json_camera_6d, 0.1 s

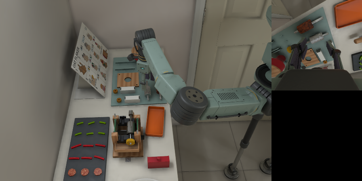R 51 -39 1258, 6 68 73, -41 68 -61, 62. Camera 1728, -5 -69 -73
{"arm": {"position": [0.051, -0.039, 1.258], "rotation": [0.911, 0.263, -0.318, -0.409, 0.682, -0.607], "gripper": 0.062}}

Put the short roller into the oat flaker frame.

{"arm": {"position": [0.046, -0.034, 1.261], "rotation": [0.986, 0.078, -0.149, -0.159, 0.727, -0.668], "gripper": 0.062}}
